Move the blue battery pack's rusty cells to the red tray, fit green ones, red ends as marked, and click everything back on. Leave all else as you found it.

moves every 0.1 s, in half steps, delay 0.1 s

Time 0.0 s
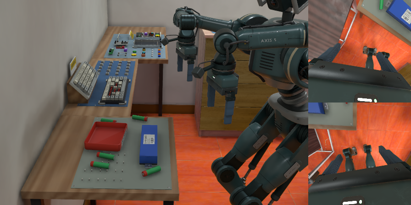C524 R534632618499600500473500596110e535588693 L550621505499600501474499596110e626559503

hold
B504501499
B514503497
B528506493
B541508490
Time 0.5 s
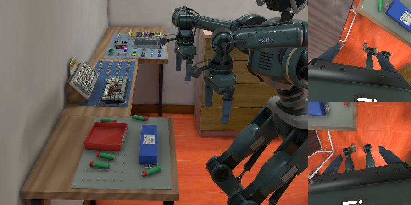C524 R529631617499600500474500597110e531588692 L544620503499600501474499597110e620559501

B551510488
B558511486
B561512485
B560512486
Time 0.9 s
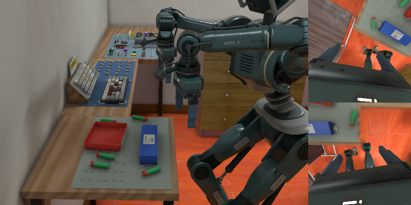C524 R506632610499600500478500598110e512588685 L517621496499600501478499598110e593559491

B555511487
B548509488
B537507491
B524505494
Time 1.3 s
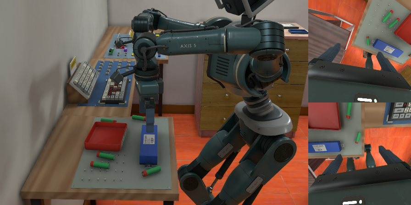C524 R488632606500600500481500598110e498588681 L495621491500600501482499598110e573559484

B510502497
hold
hold
R505510482500516500467 B501500500
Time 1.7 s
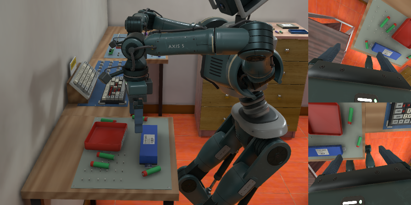C524 R484632605499600500482500598110e493588680 L491620491500600501482499598110e566559482

R509522462500534500500
R515534441500554500500
R519540427500568500500
R522544416500576500500
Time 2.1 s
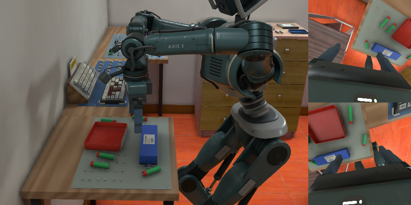C524 R487638593500600500519500598107e490589669 L490620491499600501482499598110e565559482

R522550409500582500500
R524550409500586500500
R524550409500584500500
R526550408498584501500
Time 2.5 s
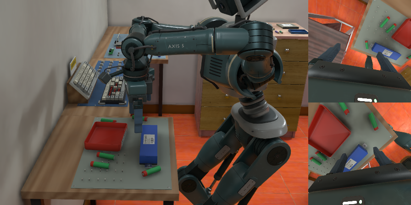C524 R492649574500600501572499570077e489593649 L490621491500600501482499598110e565559482

R524550409499584503500
R522544416500578500500
R520538423498570501500
R514530439498556501500
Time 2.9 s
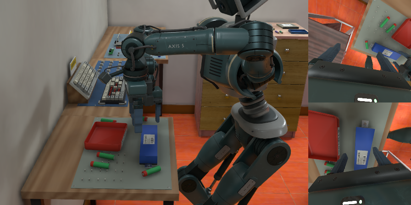C524 R497658555500600500598500519077e492598631 L490621491500600501482499598110e565559482

R512522457498542501500
R505512477500522500500
hold
hold
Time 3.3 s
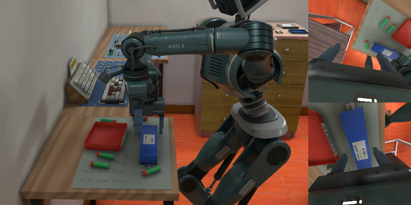C524 R499662549500600500600500500077e495600625 L490621491500600501482499598110e565559482

hold
R504512499
R508526498
R506536498
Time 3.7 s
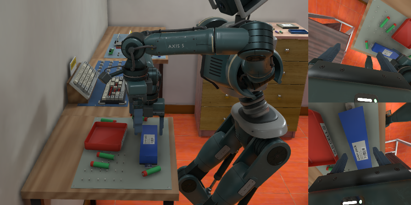C524 R499664549500600500600500500077e495601624 L490621491500600501482499598110e565559482

R502536499
R501532502
R500524500
R500518500
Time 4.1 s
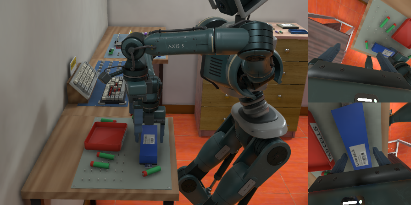C524 R500671549500600500600500500077e495605624 L490621491500600501482499598110e565559482

R500512500
hold
hold
hold
R500500500500500500460
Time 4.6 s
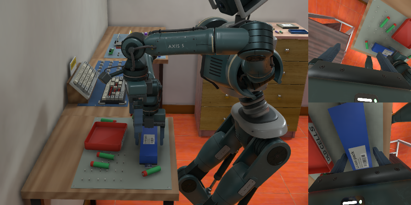C524 R500672549500600500600500500077e495605624 L490621491500600501482499598110e565559482

R500500500500500500460
R500500500500500500460
R500500500500500500460
R502500499500500500460
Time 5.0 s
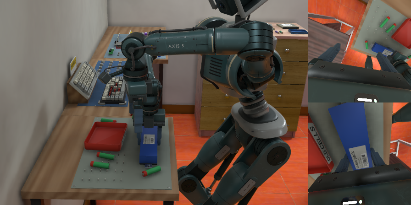C524 R499672549500600500600500500059e495605624 L490621491500600501482499598110e565559482

R502500499500500500490
R502494499500500500490
R502486499500500500490
R500472500
R500464500
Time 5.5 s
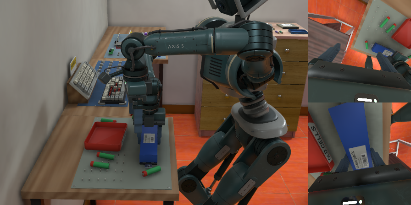C524 R500670549500600500600500500058e495604624 L490621491500600501482499598110e565559482

R500462500
R500458500
R498464501
hold
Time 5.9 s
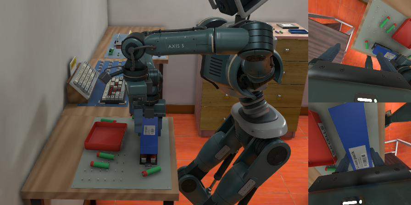C524 R500662549500600500600500500058e495600625 L490621491500600501482499598110e565559482

R500496500
hold
hold
R495498523
R486494548
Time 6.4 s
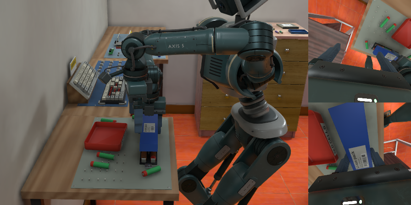C524 R499661551500600500600500500058e494599626 L490621490499600501482499598110e565559482

R478490576e475482573
R475486596
R473484607
R471484614
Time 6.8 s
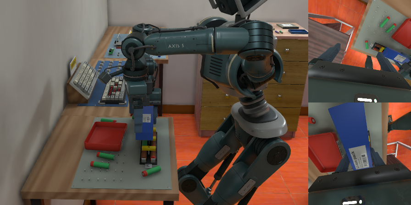C524 R494658570500600500600500500058e489595645 L490621491500600501482499598110e565559482

R469482616
R469480616
R469480616
R469482616
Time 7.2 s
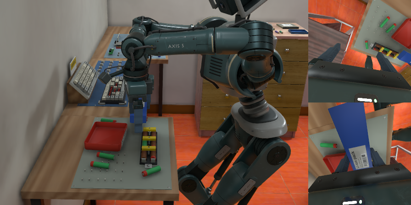C524 R487654595500600500600500500058e489593671 L490621491500600501482499598110e565559482

R469484616
R469484616
R469482616
R469482615
